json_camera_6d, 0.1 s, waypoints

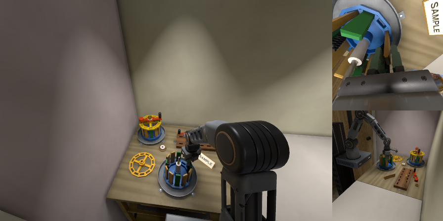R 135 281 687, 1 81 59, 93 -23 30, 19. Base. Camera 769, 0 -81 -59
{"arm": {"position": [0.135, 0.281, 0.687], "rotation": [-0.378, -0.544, 0.750, 0.926, -0.227, 0.302], "gripper": 0.019}, "base": [0.000, 0.000, 0.000]}

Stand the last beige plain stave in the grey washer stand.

{"arm": {"position": [0.135, 0.265, 0.675], "rotation": [-0.378, -0.545, 0.748, 0.926, -0.228, 0.302], "gripper": 0.033}, "base": [0.000, 0.000, 0.000]}
